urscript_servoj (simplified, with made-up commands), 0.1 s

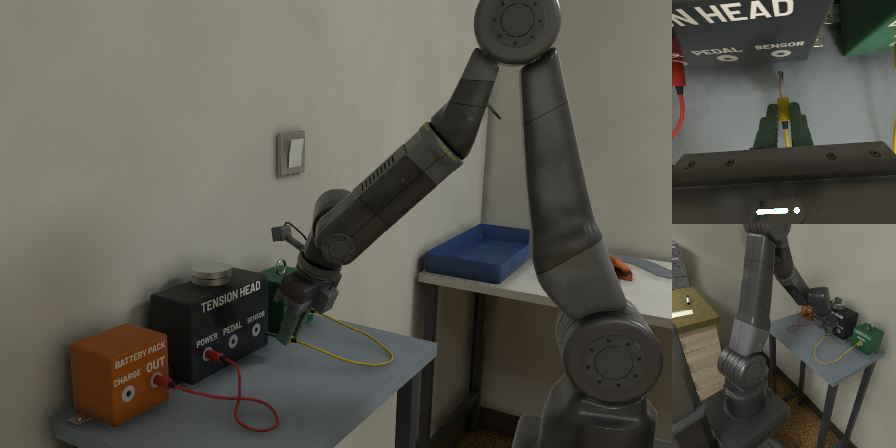R joints -9 26 109 -18 23 33, 535 -17 48, 40 -6 -91, -16 -99 0, 13. Torso joints 420. Camera 101 874 451, 36 -91 -21, -93 -37 2
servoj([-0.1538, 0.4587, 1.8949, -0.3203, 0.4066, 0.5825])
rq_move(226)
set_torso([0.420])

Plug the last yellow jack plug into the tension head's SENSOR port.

servoj([-0.1486, 0.4667, 1.8776, -0.3079, 0.4147, 0.5653])
rq_move(254)
